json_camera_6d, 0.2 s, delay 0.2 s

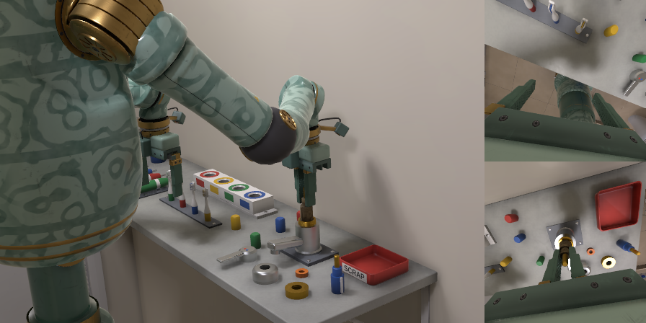R 130 75 1517, 7 95 31, 55 22 -80, 16. L -180 52 1641, 6 95 31, 68 18 -71, 110. Base. Camera 669, -7 -95 -31
{"right": {"position": [0.130, 0.075, 1.517], "rotation": [0.829, -0.230, 0.509, 0.554, 0.223, -0.802], "gripper": 0.016}, "left": {"position": [-0.180, 0.052, 1.641], "rotation": [0.728, -0.254, 0.636, 0.682, 0.183, -0.708], "gripper": 0.110}, "base": [0.000, 0.000, 0.000]}

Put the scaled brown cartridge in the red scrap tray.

{"right": {"position": [0.147, 0.050, 1.490], "rotation": [0.829, -0.230, 0.509, 0.554, 0.223, -0.802], "gripper": 0.000}, "left": {"position": [-0.180, 0.052, 1.641], "rotation": [0.728, -0.254, 0.636, 0.682, 0.183, -0.708], "gripper": 0.110}, "base": [0.000, 0.000, 0.000]}
